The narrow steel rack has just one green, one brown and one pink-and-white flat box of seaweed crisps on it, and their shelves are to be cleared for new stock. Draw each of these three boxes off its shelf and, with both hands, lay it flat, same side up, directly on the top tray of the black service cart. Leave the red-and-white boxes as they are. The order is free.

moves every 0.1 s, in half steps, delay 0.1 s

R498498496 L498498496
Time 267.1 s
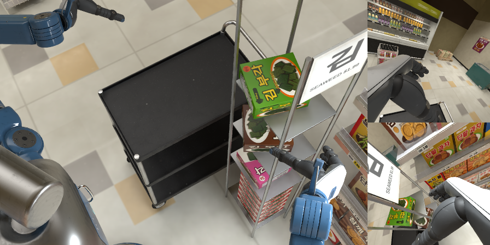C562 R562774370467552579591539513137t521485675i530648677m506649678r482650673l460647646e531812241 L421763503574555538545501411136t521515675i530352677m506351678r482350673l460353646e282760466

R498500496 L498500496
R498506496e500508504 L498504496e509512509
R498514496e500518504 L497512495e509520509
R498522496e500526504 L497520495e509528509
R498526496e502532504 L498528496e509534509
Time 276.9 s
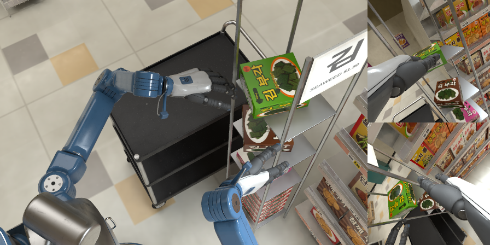C562 R524803389486533593579561490070t598624623i549707632m508723639r468710632l430676617e535848266 L502838445536593499412534467014t598375623i542345670m508335680r474344672l441368648e397872491

hold
L497498504498500496500
hold
R496498497 L497498499
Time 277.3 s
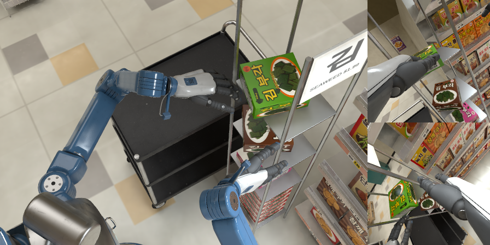C562 R524802389486533593578561490070t598624623i549707632m508723639r468710632l430676617e535846267 L504838444536593499411534471014t598375623i542345670m508335680r474344672l441368648e400872490

hold
hold
R497496495 L496496497
R496496496
hold
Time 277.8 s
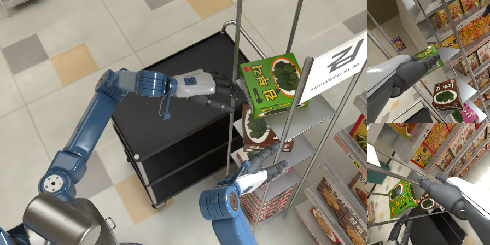C562 R524802389486533593578561490070t598624623i549707632m508723639r468710632l430676617e535846267 L504838444537593498411534470014t598375623i542345670m508335680r474344672l441368648e399873490

hold
hold
L516496487
L534496478
L548496471
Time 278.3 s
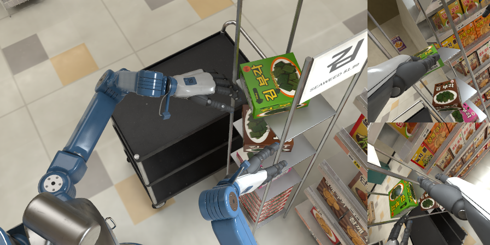C562 R523802389486533593578561490070t598624623i549707632m508723639r468710632l430676617e535846267 L505838444537593498411535470014t598375623i542345670m508335680r474344672l441368648e400872490

L554496473
L555498472502502499500
L556498474m500498500
L555498477501502497500
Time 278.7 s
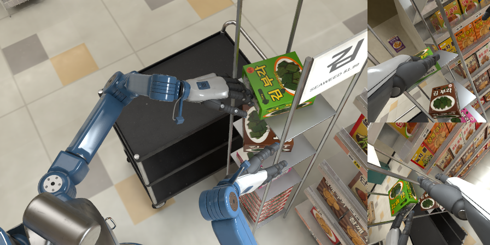C562 R523802389486533593578561490070t598624623i549707632m508723639r468710632l430676617e535846267 L516837438536593498411534471013t598375623i542345670m508336680r474344672l441368648e410870485

L552498478499502498500
L543498483501504497500m500498499
L531496487
L505486484
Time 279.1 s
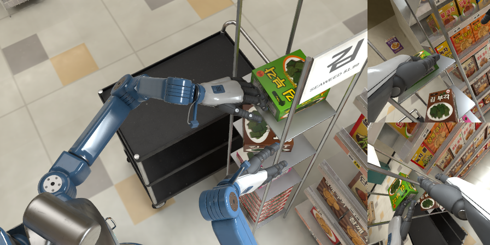C562 R524802389486533593578561490070t598624623i549707632m508723639r468710632l430676617e535846267 L527837434536593498410534473014t598375623i542345670m508335680r474344672l441368648e418869481

L480472483502498495500
L477450485504496489500
L493436495505494488500m500501500e504468496
L533438512506492490500e521460483
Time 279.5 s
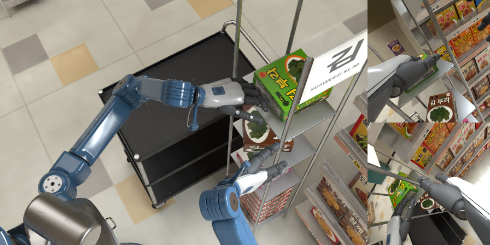C562 R523802389486533593578561490070t598624623i549707632m508723639r468710632l430676617e535846267 L527832432539592499411537472015t598375623i542345670m508333680r474345672l441368648e420866480

L569456530506490490500e532470475
L592480541504490494500e538486472
L598492547502490495500
L597500550502492495500
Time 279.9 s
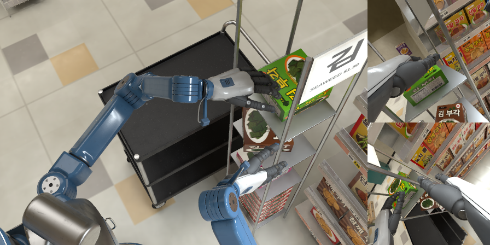C562 R523802389486533593578561490070t598624623i549707632m508723639r468710632l430676617e535846267 L539823437543590505415543468014t598375623i542345670m508334680r474345672l441368648e425859476

L592502550504492494500
L591502548504490494500
L593502547504490494500
L596504548504490494500e544488458
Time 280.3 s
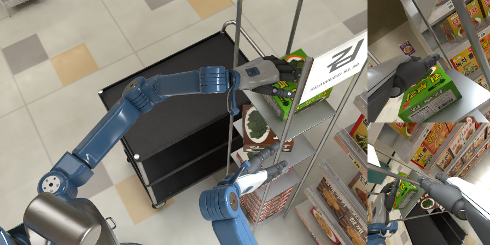C562 R523802389486533593578561490070t598624623i549707632m508723639r468710632l430676617e535846267 L559823448543590508417543464014t598375623i542345670m508334680r474345672l441368648e433857469

L596504548504490494500e544484453
L594504549504490494500e546480448
L590502546504490494500e546480441
L580502543504492494500e544478440
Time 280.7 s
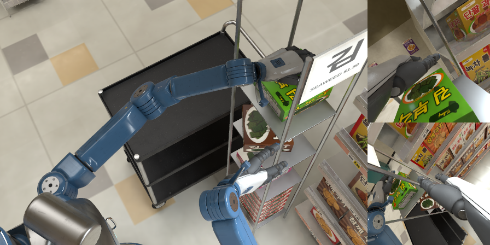C562 R524802389486533593578561490070t598624623i549707632m508723639r468710632l430676617e535846267 L580824458543590511420544460014t598375623i542345670m508334680r474345672l441368648e442851459

L566502534503492492500e539480444
L536500522
L511498508
hold
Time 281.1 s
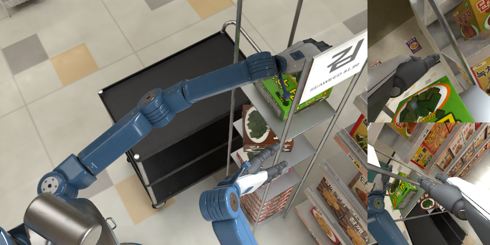C562 R524802389486533593578561490070t598624623i549707632m508723639r468710632l430676617e535846267 L594825465543589513422545456014t598375623i542345670m508334680r474345672l441368648e450845448

L495500503
hold
hold
hold
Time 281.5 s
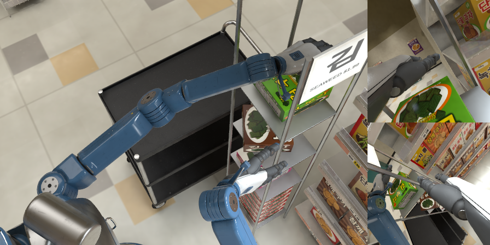C562 R523802389486533593578561490070t598624623i549707632m508723639r468710632l430676617e535846267 L594825466545588515423547456014t598375623i542345670m508334680r474345672l441368648e449846449

L496496502
hold
hold
hold
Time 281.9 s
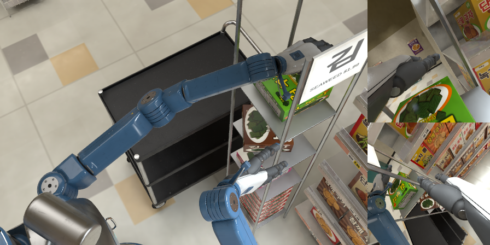C562 R524802389486533593578561490070t598624623i549707632m508723639r468710632l430676617e535846267 L594824466545588515423547456014t598375623i542345670m508334680r474345672l441368648e449846449

L491512500490500512500
L486528503479500521500
L484534499475502526500
L482532496477502525500
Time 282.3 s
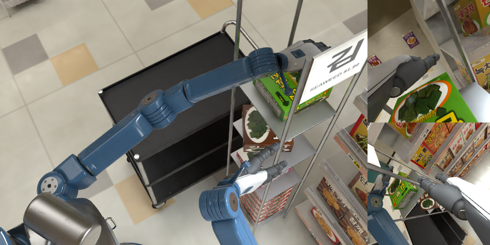C562 R523802389486533593578561490070t598624623i549707632m508723639r468710632l430676617e535846267 L593829466536593506419535452014t598375623i542345670m508334680r474345672l441368648e451843446

L479520488484502517500
L471510483491502509500
L462500477497506504500
L451498473499510503500
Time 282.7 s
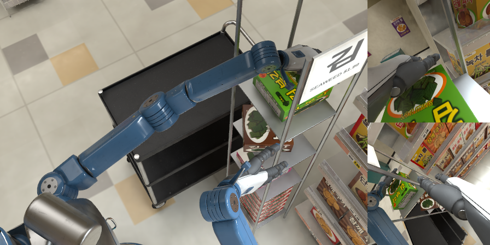C562 R524802388486533593578561490070t598624623i549707632m508723639r468710632l430676617e535846267 L588833462526597495415520451014t598375623i542345670m508334680r474345672l441368648e452840441

L444498468500512500500
L440498465498512501500
L438498466499512503500e476530537
L436498467497512504500e477522534
